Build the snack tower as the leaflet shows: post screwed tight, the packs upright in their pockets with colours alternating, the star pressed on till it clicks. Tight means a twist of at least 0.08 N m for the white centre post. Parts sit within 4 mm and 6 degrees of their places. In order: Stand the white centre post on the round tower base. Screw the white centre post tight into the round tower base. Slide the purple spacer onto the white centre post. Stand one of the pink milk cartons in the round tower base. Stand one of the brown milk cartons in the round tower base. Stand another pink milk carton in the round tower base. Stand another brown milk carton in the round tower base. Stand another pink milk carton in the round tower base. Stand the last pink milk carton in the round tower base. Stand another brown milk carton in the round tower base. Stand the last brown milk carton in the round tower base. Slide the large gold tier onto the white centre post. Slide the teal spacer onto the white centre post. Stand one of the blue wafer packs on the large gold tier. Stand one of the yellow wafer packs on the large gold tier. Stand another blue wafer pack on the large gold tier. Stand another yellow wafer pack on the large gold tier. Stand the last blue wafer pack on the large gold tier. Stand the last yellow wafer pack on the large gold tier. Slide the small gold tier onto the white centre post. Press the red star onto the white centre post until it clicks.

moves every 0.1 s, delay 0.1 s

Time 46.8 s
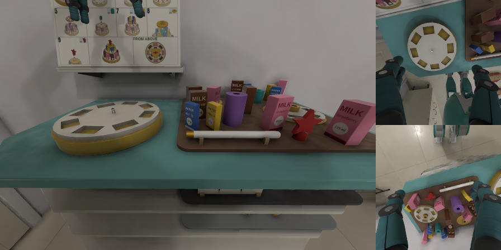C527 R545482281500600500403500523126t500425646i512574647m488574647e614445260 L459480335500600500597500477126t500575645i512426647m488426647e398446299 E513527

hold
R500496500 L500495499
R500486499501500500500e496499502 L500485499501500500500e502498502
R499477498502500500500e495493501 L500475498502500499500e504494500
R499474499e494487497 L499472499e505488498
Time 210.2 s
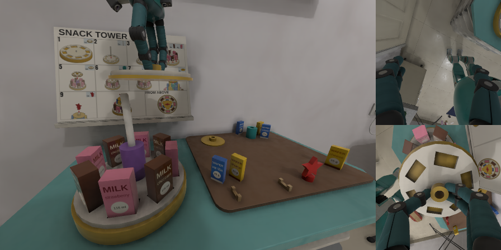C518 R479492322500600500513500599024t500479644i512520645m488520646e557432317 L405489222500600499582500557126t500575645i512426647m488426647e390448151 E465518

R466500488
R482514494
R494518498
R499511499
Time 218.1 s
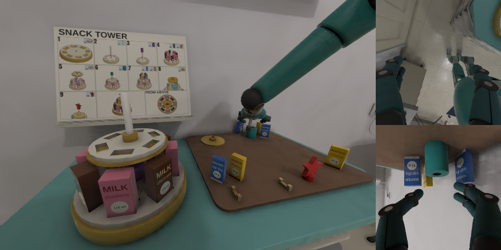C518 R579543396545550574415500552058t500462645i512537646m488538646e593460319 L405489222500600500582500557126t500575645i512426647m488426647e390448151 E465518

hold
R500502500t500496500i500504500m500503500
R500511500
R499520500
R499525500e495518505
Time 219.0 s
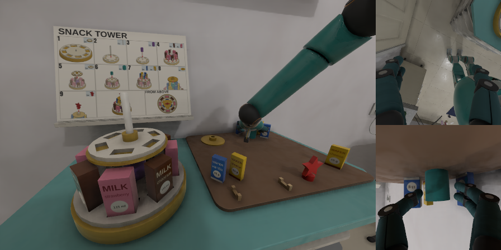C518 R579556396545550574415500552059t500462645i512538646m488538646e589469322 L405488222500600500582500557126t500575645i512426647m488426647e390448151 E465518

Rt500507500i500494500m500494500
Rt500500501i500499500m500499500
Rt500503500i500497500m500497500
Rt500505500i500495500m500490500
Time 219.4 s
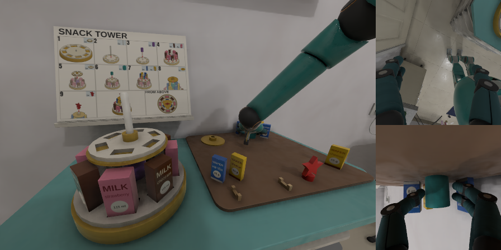C518 R579558396545550574415500552053t500465646i512534646m488535646e589470322 L405489222500600500582500557126t500575645i512426647m488426647e390448151 E465518

Ri500490500
Rt500505500i500495500m500495500
Rt500501500i500495500m500501500
Rt500504499i500499500m500498500
Rt500508498i500496499m500494499
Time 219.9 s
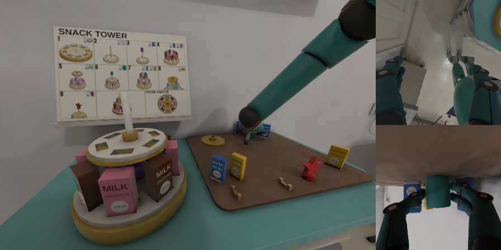C518 R579558396545550574415500552042t500469646i512528647m488528647e589470322 L405489222500600500582500557126t500575645i512426647m488426647e390448151 E465518

Rt500512497i500492498m500491498
R499498499
R495488496t500511497i500491498m500491498
R488478492
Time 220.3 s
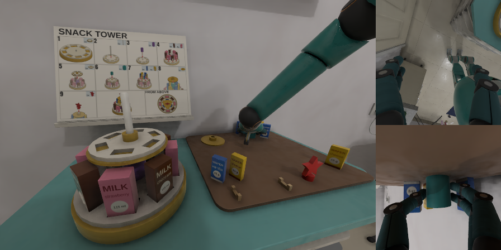C518 R579557395545550574415500552039t500471645i512528647m488527646e589470322 L405489222500600500582500557126t500575645i512426647m488426647e390448151 E465518

R476475483500499500500
R465476475500497500500i500491498e497486499
R460477472500496500500e493487501
R460477471500496500500e491489502
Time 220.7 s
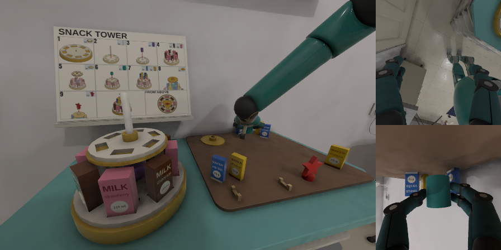C518 R569548388543550575413500550039t500472645i512528647m488527646e590464321 L405489222500600500582500557126t500575645i512426647m488426647e390448151 E465518

R460479471500497500500e489492503
R460476472500497500500e484491504
R460478472500496500500
R460479472500496500500
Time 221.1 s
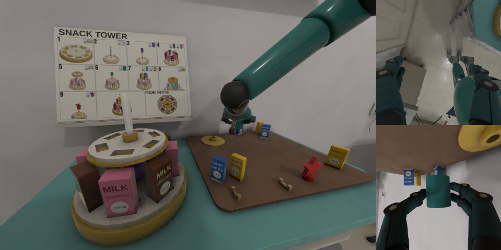C518 R551537376538551577411499545039t500472645i512528647m488526646e585459322 L405489222500600500582500557126t500575645i512426647m488426647e390448151 E465518

R459476472500497500500
R459477471500497500500e472491505
R460477471500496500500e469490504
R459477472500496500500e468490503
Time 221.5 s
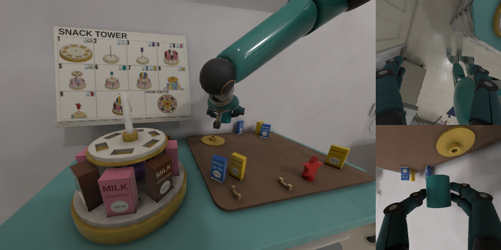C518 R533527363534551579408499539039t500472645i512528647m488526646e575456324 L405489222500600500582500557126t500575645i512426647m488426647e390448151 E465518

R460478472500497499500e464490502
R460477472500497500500e459480497
R459478471500496500500e453470491
R459476471500496500500e451463484
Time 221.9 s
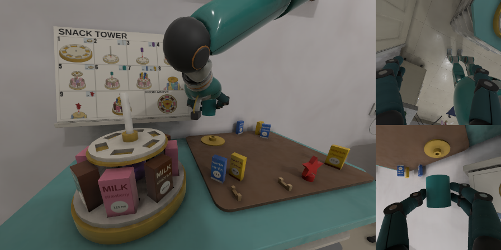C518 R516517350529551581406500534039t500472645i512528647m488526646e560450324 L405489222500600499582500557126t500575645i512426647m488426647e390448151 E465518

R460477471500496500500e452462478
R460477472500497500500e454463473
R460477472500497500500e460471473
R460478472500496500500e464476472
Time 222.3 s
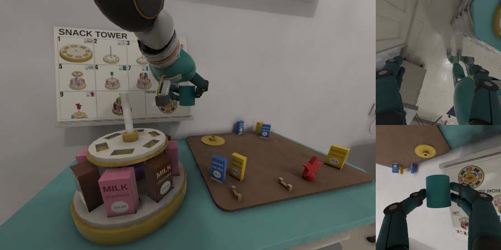C518 R498507338524550583404499528039t500472645i512528647m488526646e538434315 L405489222500600500582500557126t500575645i512426647m488426647e390448151 E465518

R460476472500496500500e468478471
R460478471499496500500e469481469
R460477472500496500500e472481467
R462481474500497500500e474489471
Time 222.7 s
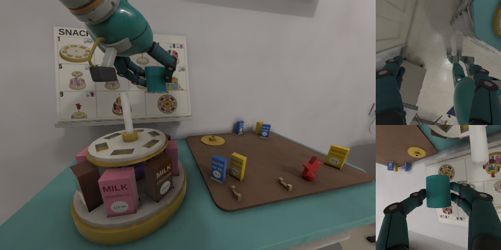C518 R480497325519550584403500523039t500472645i512528647m488526646e523424302 L405489222500600499582500557126t500575645i512426647m488426647e390448151 E465518

R472496480
R484510489
R494513496500499500500
hold
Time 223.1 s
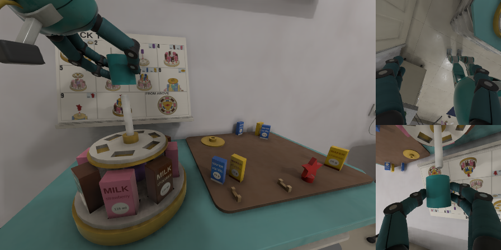C518 R468496316518550585402500520039t500472645i512528647m488526646e513425294 L405490222500600500582500557126t500575645i512426647m488426647e390448151 E465518

hold
R500500500
hold
hold
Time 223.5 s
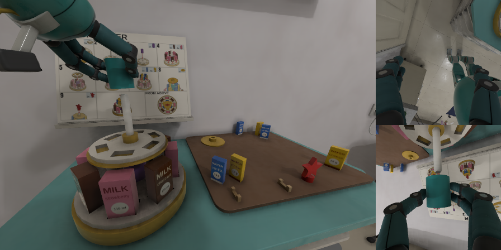C518 R467496316517550585402500519039t500472645i512528647m488526646e513425294 L405489222500600500582500557126t500575645i512426647m488426647e390448151 E465518

hold
hold
hold
R500502501
R500505502499500500500
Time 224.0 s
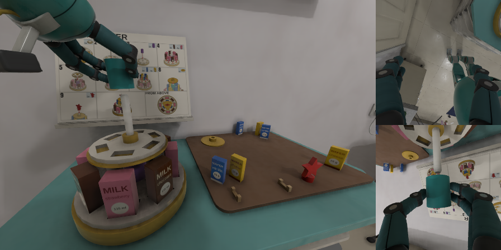C518 R467497316517550585402500519039t500472645i512528647m488526646e513425294 L405489222500600500582500557126t500575645i512426647m488426647e390448151 E465518

R500506502
R500505501
R500505500
R500505500
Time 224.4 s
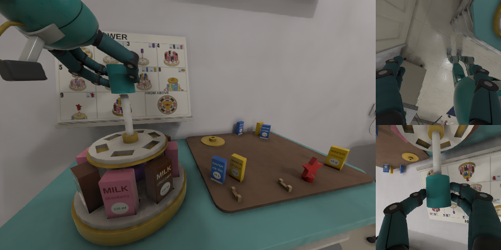C518 R467499316517551585402500519039t500472645i512528647m488526646e512426295 L405489222500600500582500557126t500575645i512426647m488426647e390448151 E465518

R500504500
R500503500
R500503500
R500503500
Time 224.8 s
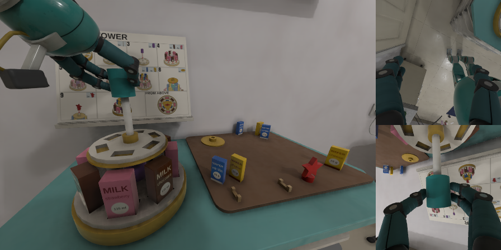C518 R467501316517551585402500519039t500472645i512528647m488526646e512427295 L405489222500600500582500557126t500575645i512426647m488426647e390448151 E465518

R500503500
hold
R501501500
hold
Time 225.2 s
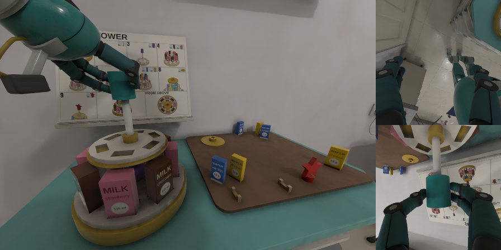C518 R467502316517551585402500519039t500472645i512528647m488526646e511428295 L405489222500600500582500557126t500575645i512426647m488426647e390448151 E465518

R500500500
R500502500
R500512500
R500522500t500510498i500490497m500491498
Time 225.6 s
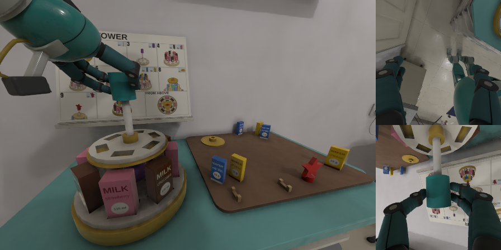C518 R467503316517551585402500519039t500472645i512528647m488526646e511428295 L405489222500600500582500557126t500575645i512426647m488426647e390448151 E465518

R499528500
R499529500e488516501
R500527500e489515500
R501523499
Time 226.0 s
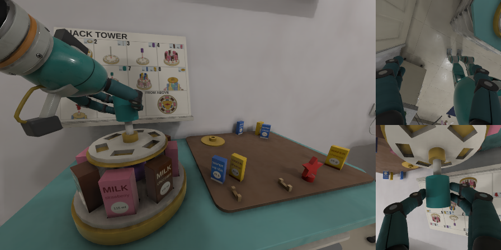C518 R467514317517551585402500519039t500471645i512527646m488526646e506434296 L405489222500600499582500557126t500575645i512426647m488426647e390448151 E465518

R500516499
R500514500499500500500t500508499i500494499m500494499
R500507500t500502500i500498500m500498500
Rt500499500i500501500m500501500
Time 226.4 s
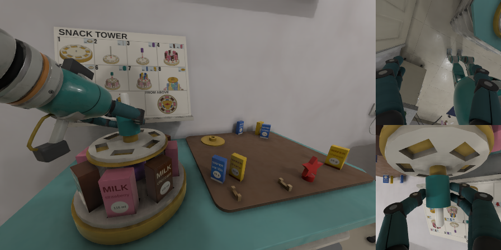C518 R467521317517551584402500520039t500471646i512527646m488526647e503440296 L405489222500600500582500557126t500575645i512426647m488426647e390448151 E465518

Rt500498500i500502500m500502500
Rt500497500i500503500m500503500
Rt500496500i500504500m500505500
Rt500492500i500508500m500510500
hold
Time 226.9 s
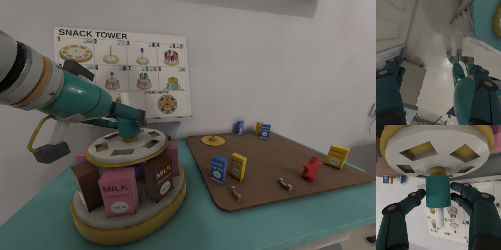C518 R467521316517551584402500519048t500466646i512532646m488531647e503440297 L405489222500600500582500557126t500575645i512426647m488426647e390448151 E465518

Ri500506500
Ri500503500
R500497500
R500486500
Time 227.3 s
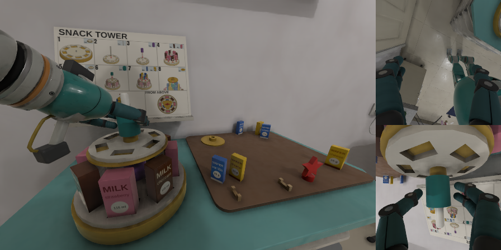C518 R467521316517551584402500519060t500460646i512538646m488538647e503440297 L405489222500600500582500557126t500575645i512426647m488426647e390448151 E465518

R500474500
R501461501
R504455500e519469496
R514457501e525468498
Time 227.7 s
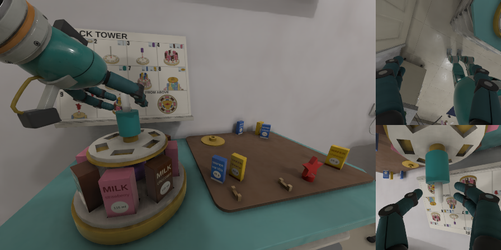C518 R468508317516551584402500519061t500460646i512538646m488538647e508433296 L405489222500600500582500557126t500575645i512426647m488426647e390448151 E465518

R527468503498501501500t500504500i500496500m500496500e533472505
R538489505489506506500i500497500m500497500
R544509506480510510500i500496500m500497500
R545519507477512512500t500504499m500497499
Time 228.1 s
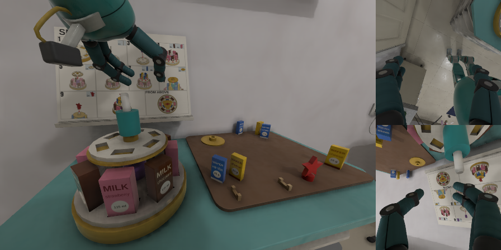C518 R481499318517561577403496525055t500463646i512536647m488536647e523422300 L405489222500600500582500557126t500575645i512426647m488426647e390448152 E465518

R544523507476513512500t500508498i500494499m500493499
R544524506476514510500t500501500i500499500m500499500
R544523506476515509500t500498500i500501500
R543525507476516508500t500496501e564521512
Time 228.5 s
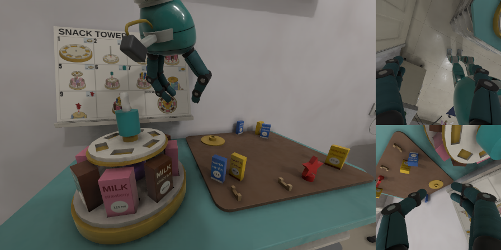C518 R500509320517587546411493545047t500468645i512532646m488532646e551426313 L405489222500600500582500557126t500575645i512426647m488426647e390448151 E465518

R541528507479514506500e555521506
R535532505487508503500m500501500e540520504
R528536502e522518504
R519537501
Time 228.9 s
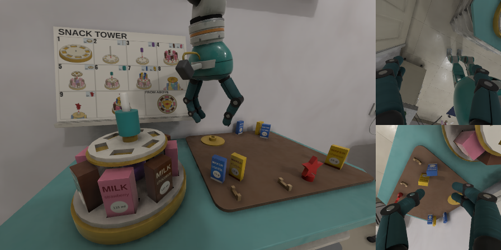C518 R516522322515597520420500560052t500465646i512534646m488533646e575436317 L405489222500600500582500557126t500575645i512426647m488426647e390448151 E465518

R511537501
R506533501
R503526500
R500514500
